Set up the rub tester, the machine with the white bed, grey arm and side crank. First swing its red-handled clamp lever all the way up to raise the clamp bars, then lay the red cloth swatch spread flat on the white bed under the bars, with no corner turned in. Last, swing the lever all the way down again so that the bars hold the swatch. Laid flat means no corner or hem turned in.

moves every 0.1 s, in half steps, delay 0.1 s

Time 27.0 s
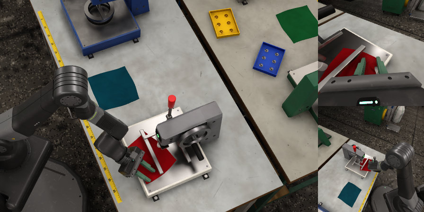C563 R509931398572561468460500408031e444804425

hold
hold
hold
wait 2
R491486498500498503500
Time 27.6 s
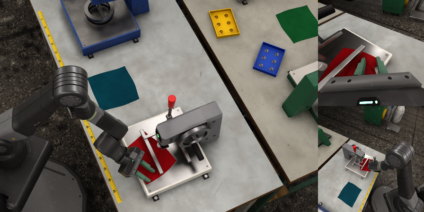C563 R509931398572561468460500408032e444804425

R484472494500496506500
R481470497498488511500
R482480503498478520500
R484488510499470523500
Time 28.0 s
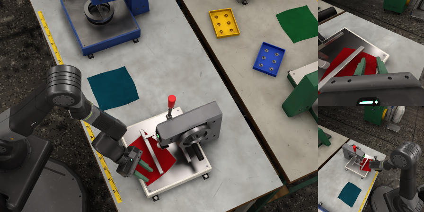C563 R507927397571565471464498407032e439799423

R484490512501468520500
R485492514502472515500
R488494514502476510500
R488496514501478508530
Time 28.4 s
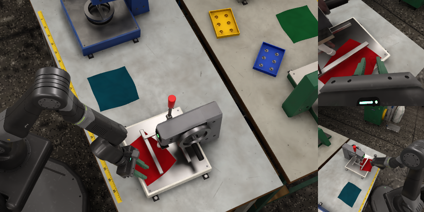C563 R504925399565574486485494401032e432793417

R487500512503478508500
R488498514505478507500
R491496513505478504500
R488496516504476501500
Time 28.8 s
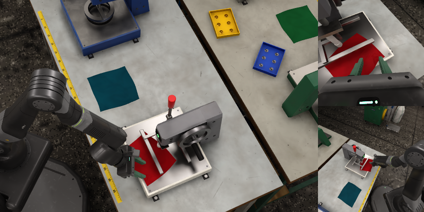C563 R502925402562578497502495400057e429792415

R486496519506470500500
R486496522507464498500
R487496523508462497500
R486498525510462495500
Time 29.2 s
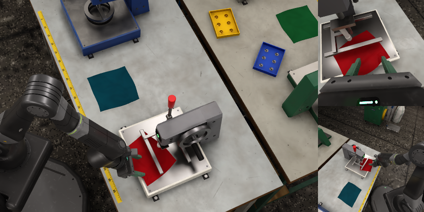C563 R499924406561578514523499403062e427791409

R487500523511464491500
R491502522510464485500
R498506520512466484500
R501510517512470481500
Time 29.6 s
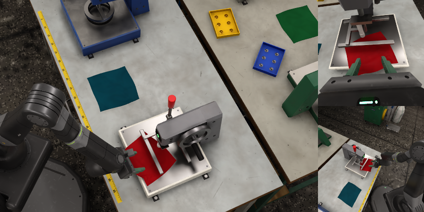C563 R497924411559572535548503412062e429793403

R504512514510472480500
R506512511510478480500
R508514509508486485500
R506514505505492491500
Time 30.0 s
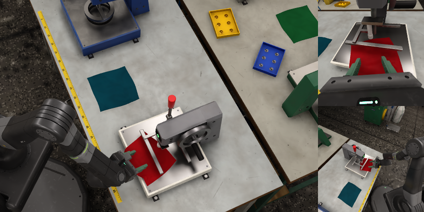C563 R498926413560562551564502423062e436801394

R503508505501496496500
R500502503
hold
hold
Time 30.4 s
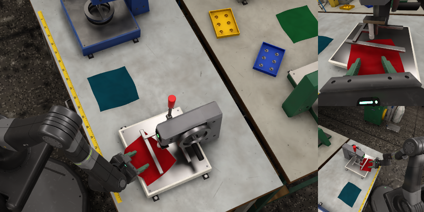C563 R499928414560557556568500427062e439804392

hold
hold
R500500503
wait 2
R497500503
hold
